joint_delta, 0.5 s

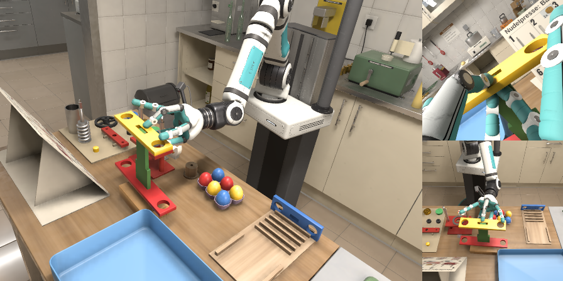R joints -30 27 114 -141 57 -23, 731 232 246, 100 -4 0, 0 0 -100, 9, tips 0 -12 147, 100 -32 140, 7 10 146, -7 10 146, -89 -29 145. Torso joints 629. Base. Camera 1022 882 657, -52 -68 -52, -83 56 9

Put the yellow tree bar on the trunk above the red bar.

R500571496469572552491t500516491i501500499m497486492r502488494l500500500 B500500500
